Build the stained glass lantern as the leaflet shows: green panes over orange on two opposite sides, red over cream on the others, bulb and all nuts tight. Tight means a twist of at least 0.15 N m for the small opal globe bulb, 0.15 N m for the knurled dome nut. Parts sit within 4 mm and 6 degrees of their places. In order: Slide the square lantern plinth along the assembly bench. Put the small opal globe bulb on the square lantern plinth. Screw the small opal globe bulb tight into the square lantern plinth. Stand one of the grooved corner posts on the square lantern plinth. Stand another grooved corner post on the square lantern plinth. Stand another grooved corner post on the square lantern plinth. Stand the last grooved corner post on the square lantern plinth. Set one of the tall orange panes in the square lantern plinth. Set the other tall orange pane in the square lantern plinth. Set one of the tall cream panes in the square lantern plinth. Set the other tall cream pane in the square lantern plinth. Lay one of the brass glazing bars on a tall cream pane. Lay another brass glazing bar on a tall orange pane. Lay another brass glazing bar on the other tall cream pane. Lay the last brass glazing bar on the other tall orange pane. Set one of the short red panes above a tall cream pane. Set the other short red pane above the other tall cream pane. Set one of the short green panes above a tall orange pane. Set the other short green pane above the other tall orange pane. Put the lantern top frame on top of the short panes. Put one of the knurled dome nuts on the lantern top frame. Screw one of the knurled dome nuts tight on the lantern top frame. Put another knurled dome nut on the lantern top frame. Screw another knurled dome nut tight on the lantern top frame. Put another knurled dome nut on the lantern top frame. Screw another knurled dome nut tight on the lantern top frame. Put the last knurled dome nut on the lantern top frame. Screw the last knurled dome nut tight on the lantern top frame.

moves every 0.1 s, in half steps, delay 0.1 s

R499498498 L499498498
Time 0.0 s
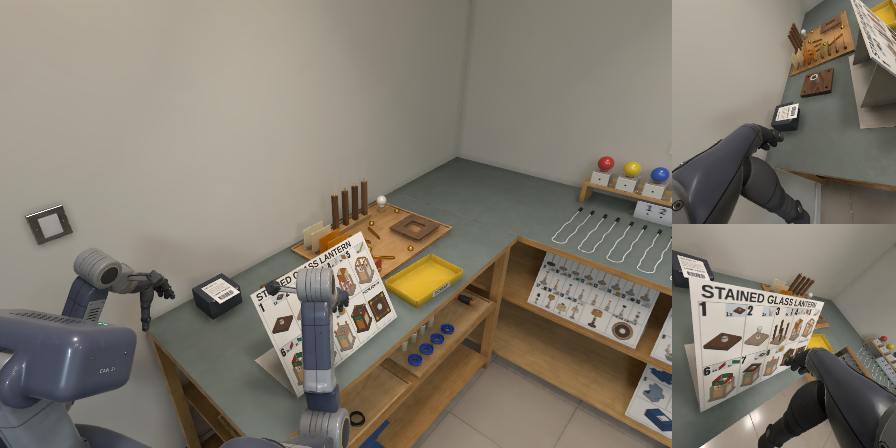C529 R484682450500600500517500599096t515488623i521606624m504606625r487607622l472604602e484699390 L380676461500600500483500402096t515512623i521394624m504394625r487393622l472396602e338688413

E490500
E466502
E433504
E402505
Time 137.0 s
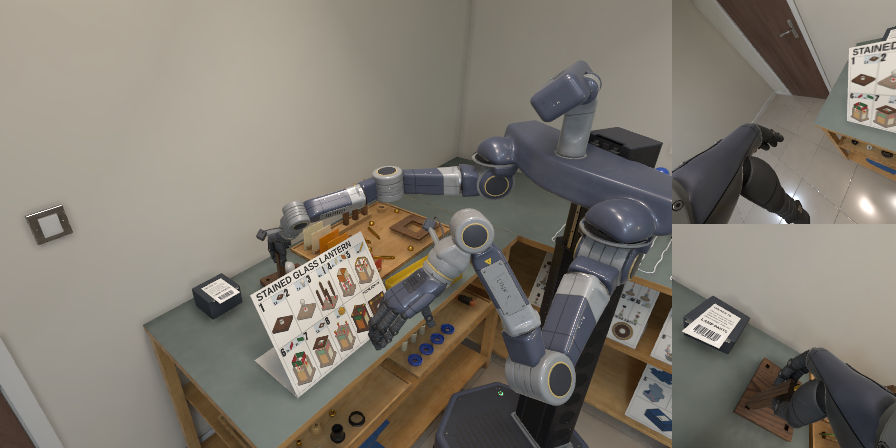C529 R445698542500600500442500582014t515531624i524561625m506561625r490543556l478541550e533639553 L525650409500600500597500526096t515512623i521394624m504394625r487393622l472396602e586662390

Rt500498500i500502500m500502500
R503496501t500497500i500503500m500503500
R503480501t500497500i500504500m500504500
R503460501t500496500i500505500m500505500r500498502l500499502
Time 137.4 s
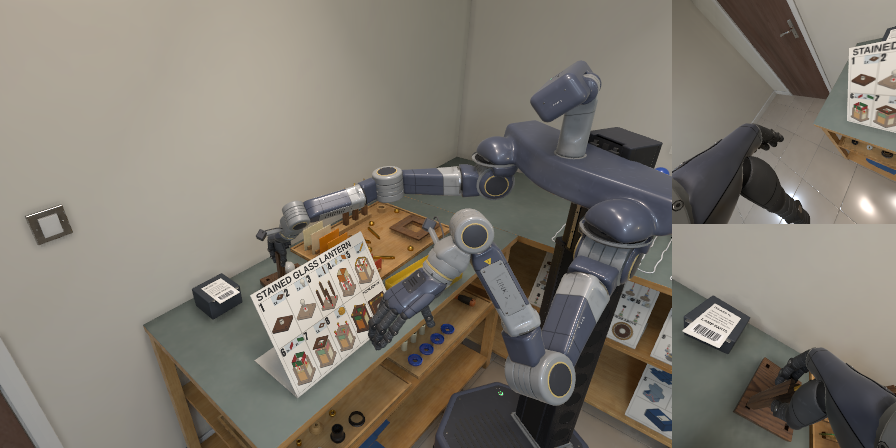C529 R445698542500600500442500582019t515529624i524563625m506563625r490543556l478541550e533639553 L524650409500600500597500526096t515512623i521394624m504394625r487393622l472396602e586662390

R505444504498498501500r500499504l500499503
R507438507500494500500r500498507l501498506
R514446524500482500500l501500504
R522458543500468500500r500500504l501500502e526480587
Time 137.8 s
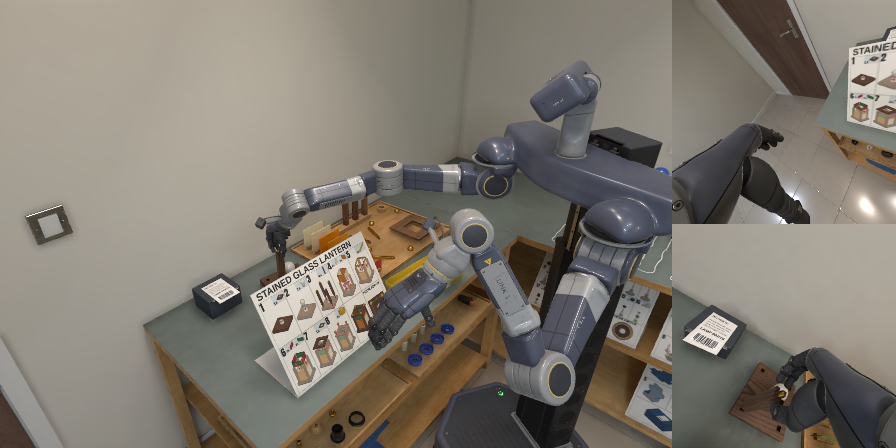C529 R445687543500600500441500580028t515525624i524568625m506568625r490542560l478540554e533634556 L524650409500600500597500526096t515512623i521394624m504394625r487393622l472396602e586662390

R530470562500454500500r500500502l500500502e545486607
R534482571500448500500r500500502e558494608
R530490562497456499500e549506585
R522494543497468499500r500500502l500500502e538508554
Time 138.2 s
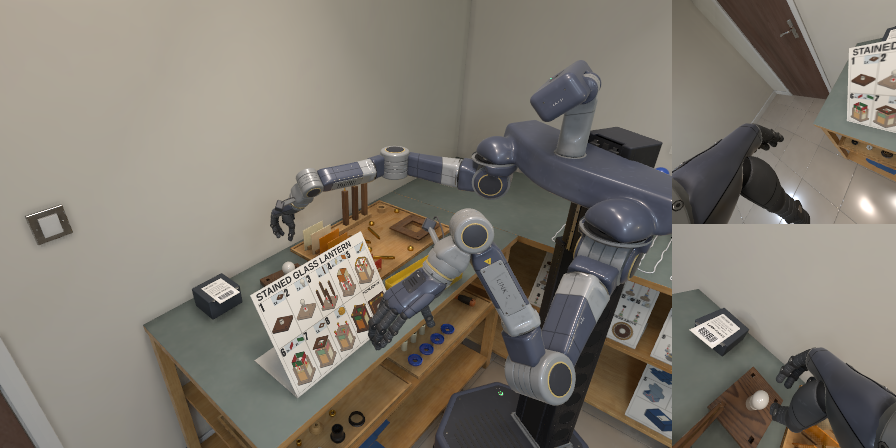C529 R450680555500600501419500558028t515525624i524568625m506568625r490541564l478540557e542631579 L524650409500600500597500526096t515512623i521394624m504394625r487393622l472396602e586662390

R511498519500484500500e519506524
Rr500499501l501500501
R502500496500500500500
hold
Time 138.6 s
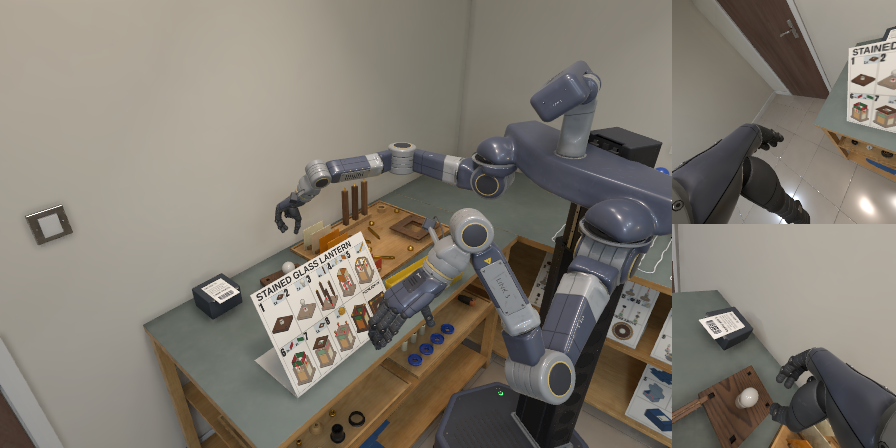C529 R453680561500600500411500545028t515525624i524568625m506568625r490541566l478540559e547632586 L524650410500600500597500526096t515512623i521394624m504394625r487393622l472396602e586662390

hold
hold
R503498501 B503501505
B510505519
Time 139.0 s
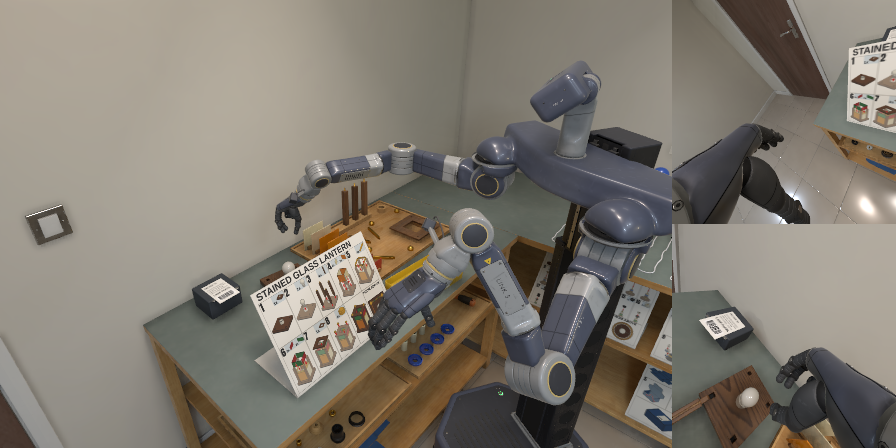C529 R453680561500600500411500545028t515525624i524568625m506568625r490540566l479540559e548632586 L524650410500600500597500526096t515512623i521394624m504394625r487393622l472396602e586662390

B519510537
Rt500501500 B525514550
B528515554
B526514549
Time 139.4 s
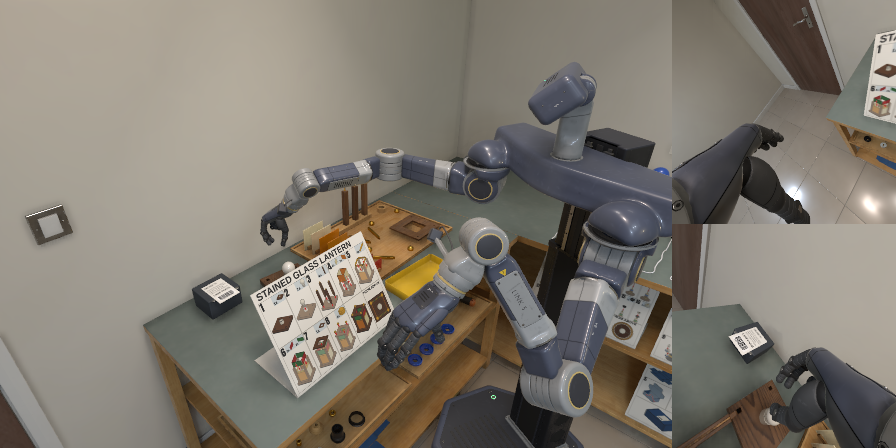C529 R441680537500600499407500536028t515525624i524568625m506568625r490540566l479540559e533632571 L528650393500600500594500535096t515512623i521394624m504394625r487393622l472396602e590662380

B519510536
B509505518
hold
hold
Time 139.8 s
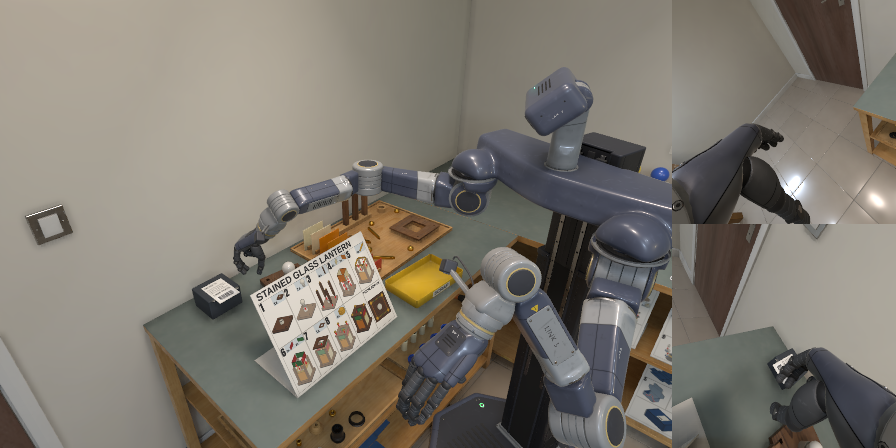C529 R431680506500600501403500526027t515526624i524568625m506568625r490540566l479540559e518632552 L532650373500600501589499546096t515512623i521394624m504394625r487393622l472396602e597662368

hold
hold
hold
hold
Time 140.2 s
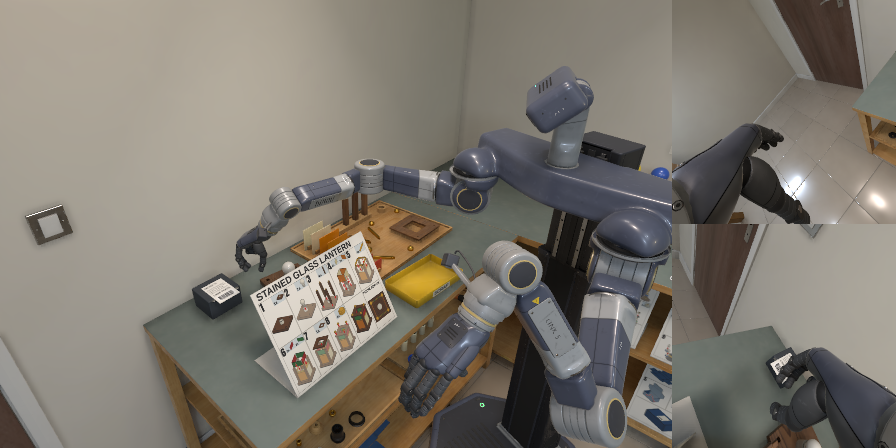C529 R431680509500600500403500526027t515526624i524568625m506568625r490540566l479540559e519632552 L533650375500600500589500545096t515512623i521394624m504394625r487393622l472396602e597662369

hold
hold
hold
R510498518500486500500t500498500i500502500m500502500
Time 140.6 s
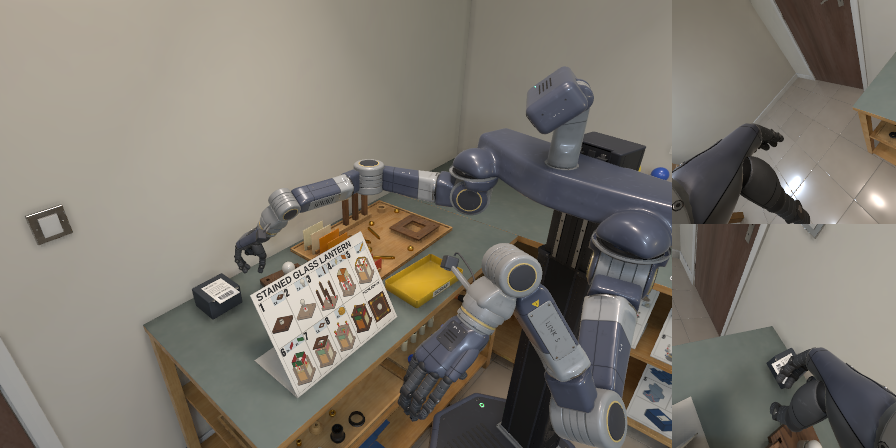C529 R431680508500600500403500526027t515526624i524568625m506568625r490540566l479540559e519632552 L533650374500600500589500545096t515512623i521394624m504394625r487393622l472396602e597662368

R518498538500470500500
R528500562500456500500t500498500
R534500577500444500500
R537500584498438501500e559526569
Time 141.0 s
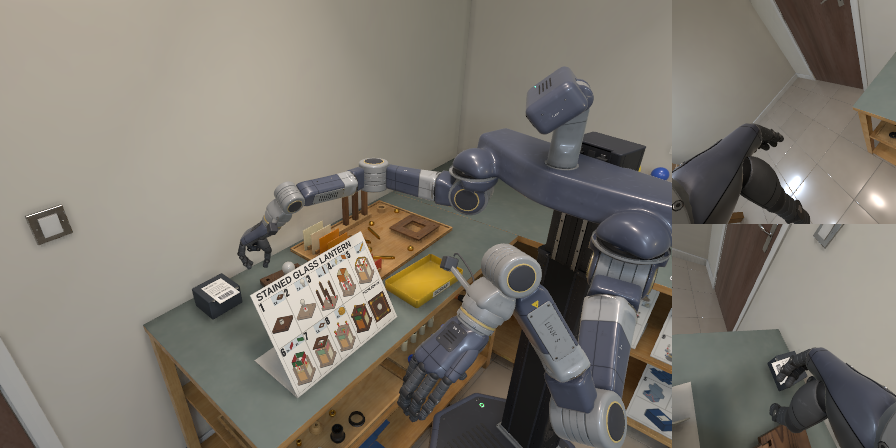C529 R434680516500600500400500506031t515524624i524570625m506570625r490540566l479540559e524634562 L533650374500600500589500545096t515512623i521394624m504394625r487393622l472396602e597662368

R537502584498436501500
R535506579500438500500
R531512569500444500500
R523516551500458500500
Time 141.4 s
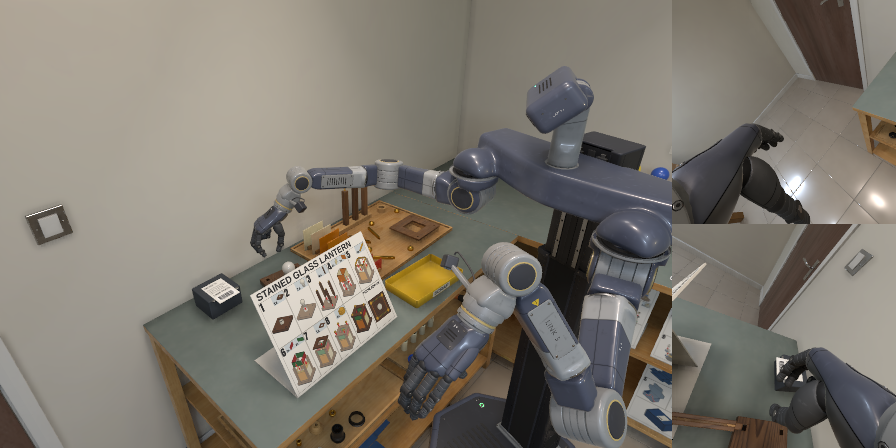C529 R442681534500600500408500460031t515524624i524570625m506570625r490540566l479540559e536641575 L533650375500600500589500545096t515512623i521394624m504394625r487393622l472396602e597662369

R516516532501474502500
R511508515503488501500
hold
hold
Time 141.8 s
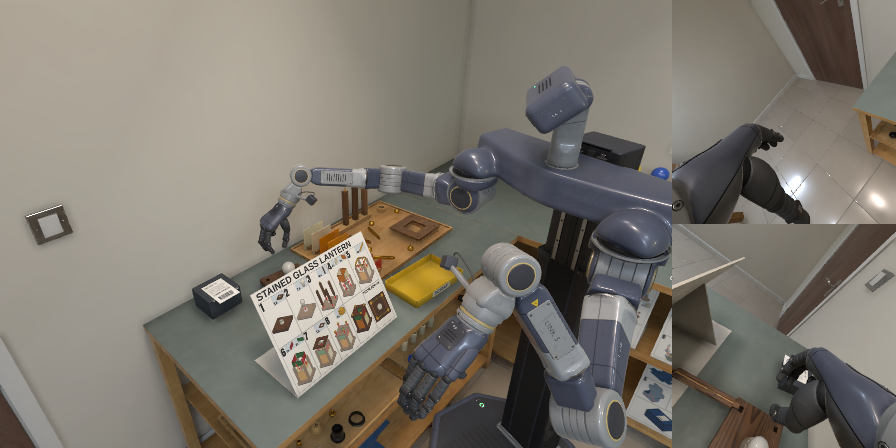C529 R445684542499600500419499441031t515523624i524570625m506570625r490540566l479540559e539645577 L533650375500600500589500545096t515512623i521394624m504394625r487393622l472396602e597662369

R502498499500500500500
hold
hold
hold
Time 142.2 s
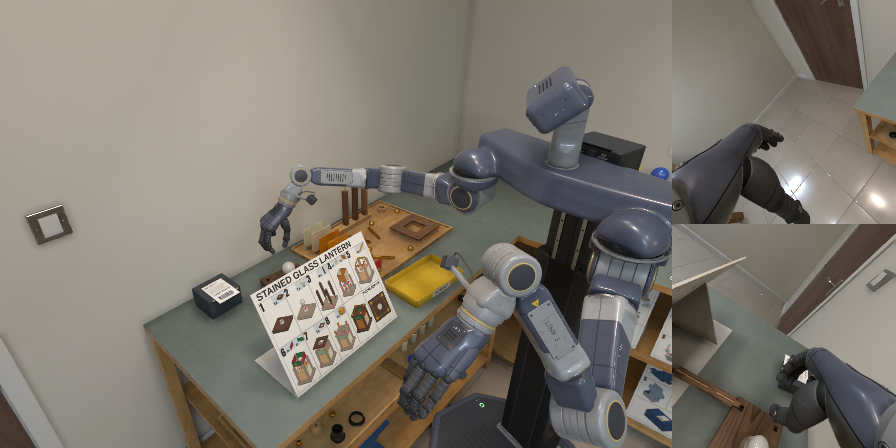C529 R445684542500600500419500441031t515523624i524570625m506570625r490540566l479540559e539645576 L533650375500600500589500545096t515512623i521394624m504394625r487393622l472396602e597662369

hold
R503498497
hold
R503498497
hold
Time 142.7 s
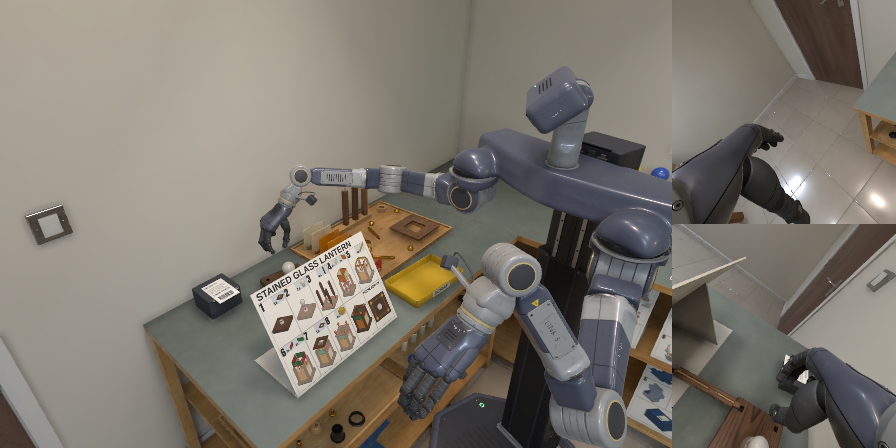C529 R445684542500600500419500441031t515523624i524570625m506570625r490540566l479540559e539645576 L533650375500600500589500545096t515512623i521394624m504394625r487393622l472396602e597662369

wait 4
Rt500499500i499502501
Rt500491501i498511502m500492496
Rt500479502i496521502m499477477
Rt501473500i494529498m500476462
Rt501474497i495523497m499485462
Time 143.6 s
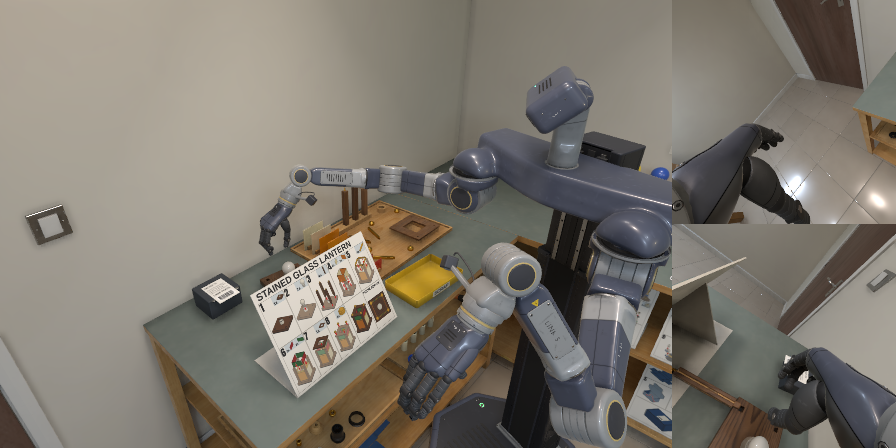C529 R445684542500600500419500441041t515514626i522581627m506559617r490540566l479540559e539645576 L533650375500600500589500545096t515512623i521394624m504394625r487393622l472396602e597662369

Rt500483497i496515497m501495474
Ri497505498m501499488
Rm501499494
hold
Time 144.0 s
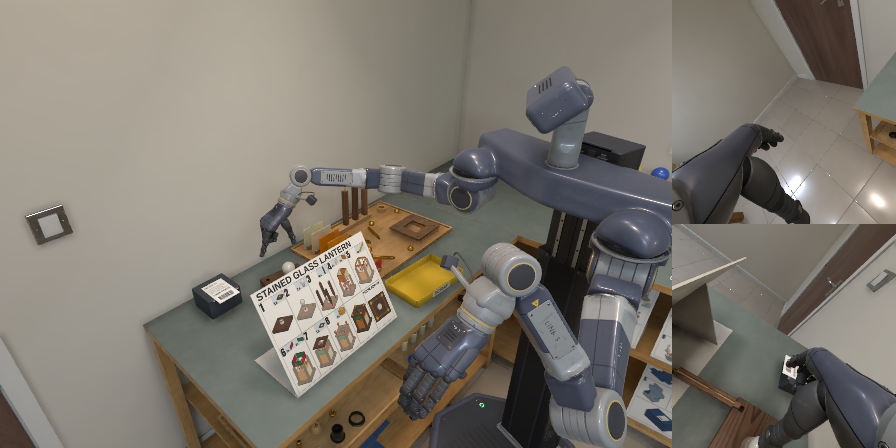C529 R445684542500600500419500441070t515490623i517605624m506544578r490540566l479540559e539645576 L533650375500600500589500545096t515512623i521394624m504394625r487393622l472396602e597662369

Rt500504501i499498500
R509512490494500496500t500515501i500491500
R517530478488500492500t500516501i500490500e500518496
R521542472485500489500t500513500e502524495
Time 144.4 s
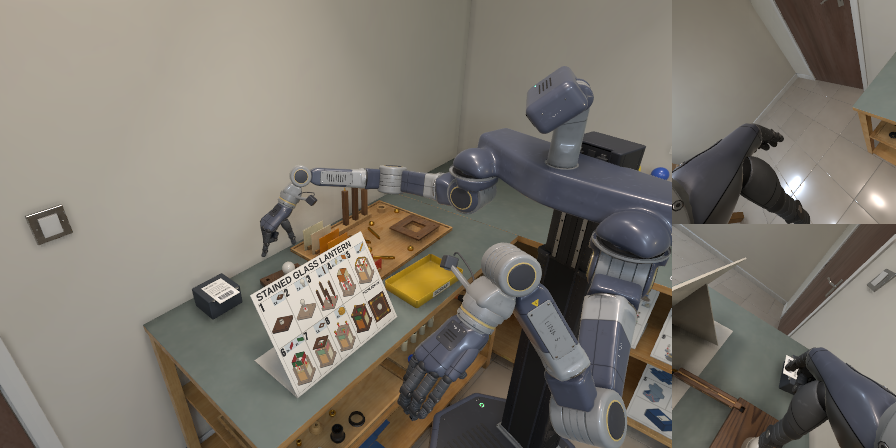C529 R445685541501600498419500441062t515493624i515597626m506543575r490540566l479540559e539646576 L533650375500600500589500545096t515512623i521394624m504394625r487393622l472396602e597662369

R523544471485500489500t500512500i500491499e504528494
R524544470485500489500t500514500i500489500
R524544470485500489500t500514500i500488500
R523544471485500489500t500501500i500499500
